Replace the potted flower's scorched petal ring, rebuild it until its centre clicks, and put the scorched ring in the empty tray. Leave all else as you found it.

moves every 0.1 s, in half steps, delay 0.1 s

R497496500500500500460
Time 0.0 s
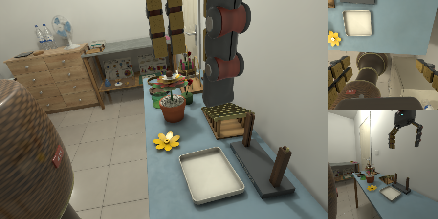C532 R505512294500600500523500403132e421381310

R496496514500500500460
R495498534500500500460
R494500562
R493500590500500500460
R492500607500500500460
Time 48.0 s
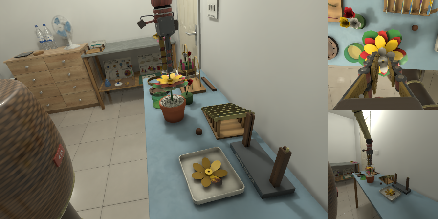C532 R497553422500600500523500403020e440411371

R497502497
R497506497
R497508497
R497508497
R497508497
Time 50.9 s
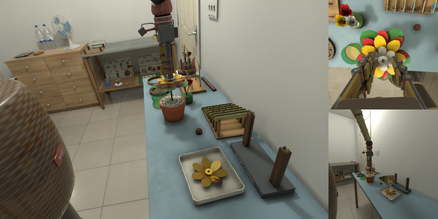C532 R496557422500600500523500403038e441413372

R517428471
R532438449
R547460430
R556494419
R558524418
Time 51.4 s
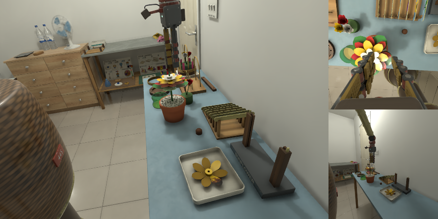C532 R506546409500600501523500403038e442406362

R552556426
R544572436
R532590446
R526596457
R519600467
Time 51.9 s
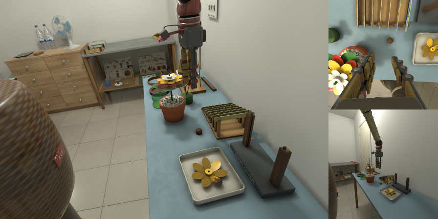C532 R518565394499600500523500403038e455419359

R516604472
R510608478
R508608485
R505608490
R502604493
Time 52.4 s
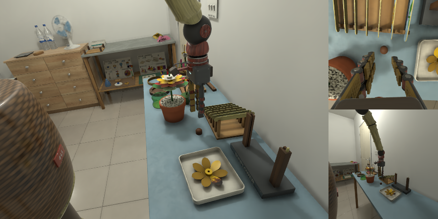C532 R521593389500600500523500403038e466439361

R497590494
R497568497
R497546500
R497528500
R497512500
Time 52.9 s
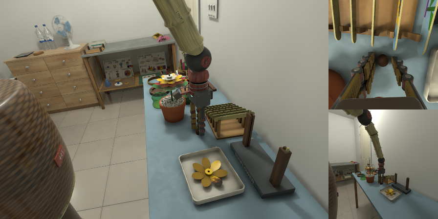C532 R521610389500600500523500403038e470452363

hold
hold
hold
R497496497500500500478
hold
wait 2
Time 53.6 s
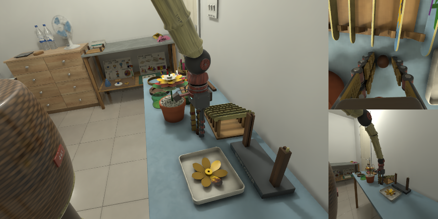C532 R521611389500600500523500403036e470453363

hold
hold
hold
hold
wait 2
R500476497
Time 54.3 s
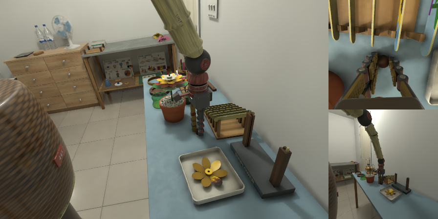C532 R521611389500600500523500403024e470453363

R500452497
R500420500
R496400501
R496386504
R493382507
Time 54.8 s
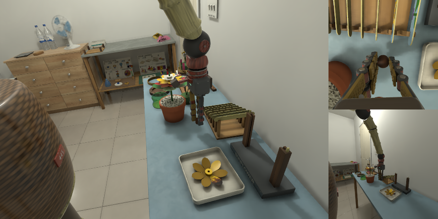C532 R521591389501600500523500403024e465437361

R490382509
R488382514
R483384520
R479386527
R471390537
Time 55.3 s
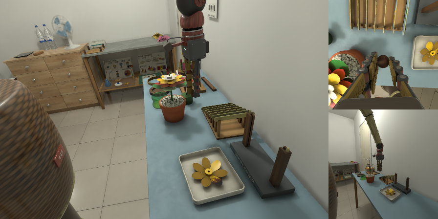C532 R517563394501600500523500403024e453416359

R465396545
R455410557
R448428568
R439460579
R438492583
